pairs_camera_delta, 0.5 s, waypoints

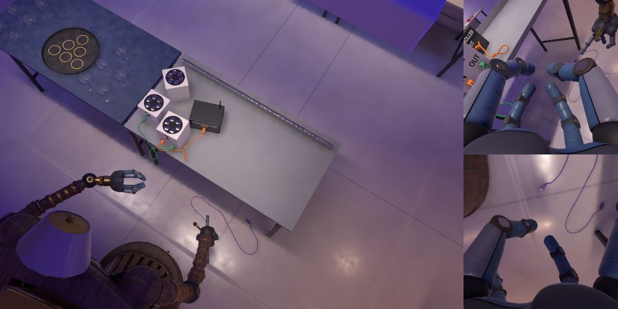R -158 557 2409, -5 35 93, 100 0 5, 24, tips 0 -22 179, 146 0 157, 0 22 179, -144 0 160. L -514 156 2111, 92 5 39, 18 83 -53, 34, tips 0 27 179, 27 0 179, 0 -27 179, -26 0 178. Base. Camera 2877, 5 -35 -93

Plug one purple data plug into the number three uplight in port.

R: position x=+0 y=+0 z=+0 rotation rx=-0.1 ry=+0.2 rz=+0.4 grip=-1 thumb thumb_x=+0 thumb_y=+1 thumb_z=+0 index index_x=+1 index_y=+1 index_z=+0 middle middle_x=+0 middle_y=+0 middle_z=+0 ring ring_x=-3 ring_y=+0 ring_z=-3 | L: position x=-24 y=-27 z=+27 rotation rx=-43.1 ry=+5.3 rz=-15.9 grip=+1 thumb thumb_x=+0 thumb_y=+0 thumb_z=+0 index index_x=+0 index_y=+0 index_z=+0 middle middle_x=+0 middle_y=+0 middle_z=+0 ring ring_x=-1 ring_y=+0 ring_z=+0 | base forward=+0 left=+0 turn_left=+0.0
